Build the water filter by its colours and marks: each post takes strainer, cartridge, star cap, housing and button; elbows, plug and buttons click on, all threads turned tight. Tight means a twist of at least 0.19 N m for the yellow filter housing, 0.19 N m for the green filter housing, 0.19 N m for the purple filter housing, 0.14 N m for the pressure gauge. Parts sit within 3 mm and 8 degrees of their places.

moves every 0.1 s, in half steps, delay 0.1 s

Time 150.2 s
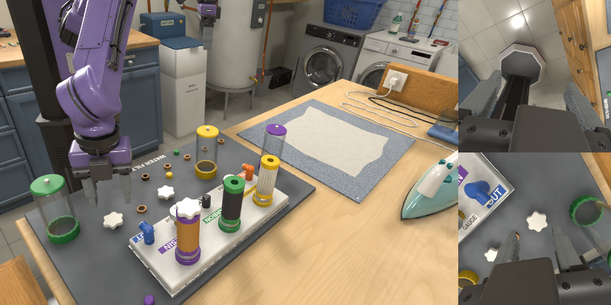C534 R451604356500600500404500473051e450495422 L484564514500600500523500403094e439505585

R498538502
hold
R498506500
hold
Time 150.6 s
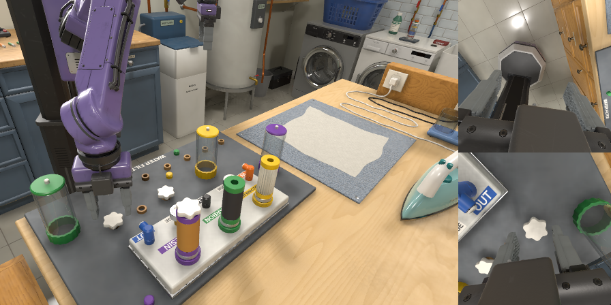C534 R451610356500600500404500473051e451498417 L484564514500600500523500403094e439505585

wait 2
R500506500
R500512500
R500524500
R498530500e508518487
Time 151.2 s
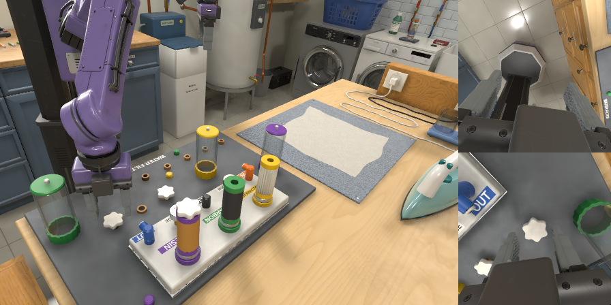C534 R451611356500600500404500473051e451498417 L484564514500600500523500403094e439505585

R498530500
R498522500
hold
R500504500500500500484
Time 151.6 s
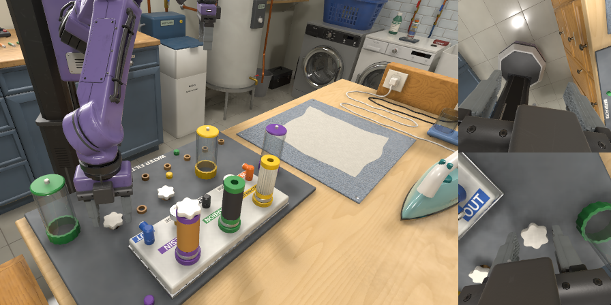C534 R450616356500600500404500473051e452501415 L484564514500600500523500403094e439505585

hold
hold
hold
hold
hold
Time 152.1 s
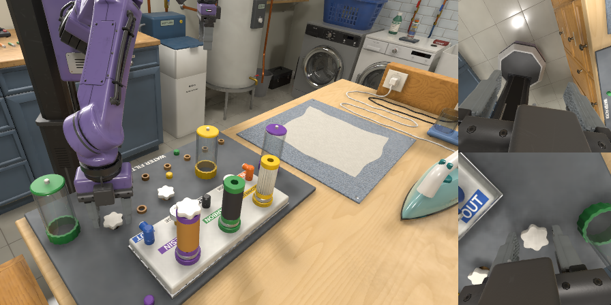C534 R451617356500600500404500473051e452501414 L484564514500600500523500403094e439505585

hold
hold
R500500502500500500494
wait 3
R500486500
R500470500
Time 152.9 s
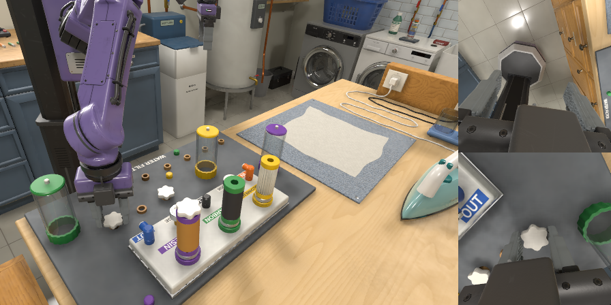C534 R451617356500600500404500473040e452501415 L484564514500600500523500403094e439505585

R504444499
R510422501
R530400500
R554386499
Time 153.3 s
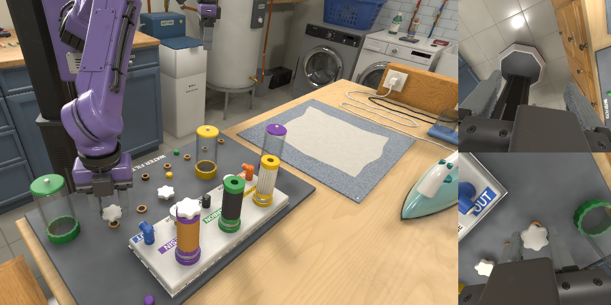C534 R451609356500600500404500473040e451498418 L484564514500600500523500403094e439505585

R583390500
R605402501
R623420500500498500500e526506531
R633432499
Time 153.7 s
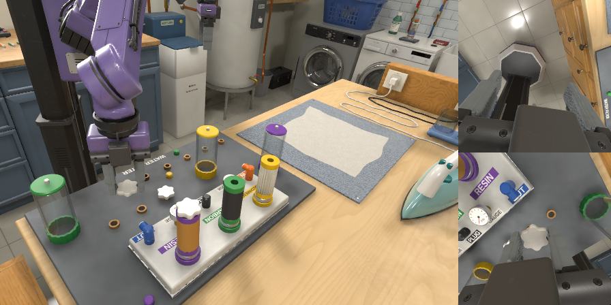C534 R463591356500600500404500473040e452493427 L484564514500600500523500403094e439505585

R639440498
R641446500
R639450500
R633456499
